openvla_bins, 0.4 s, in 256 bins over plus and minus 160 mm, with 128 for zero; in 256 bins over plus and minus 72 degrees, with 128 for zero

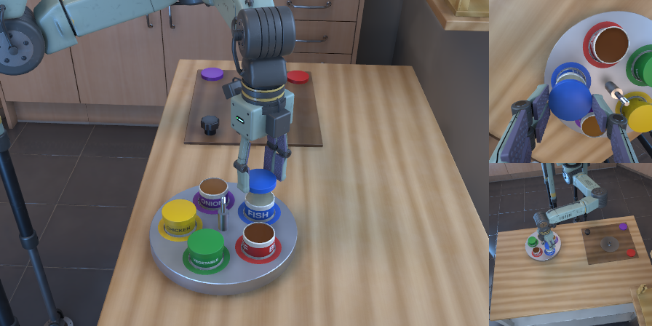R 25 18 911, -2 80 60, -78 37 -51, 54. Camera 659, 1 -81 -59

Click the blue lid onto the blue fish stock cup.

129 134 130 128 128 128 92
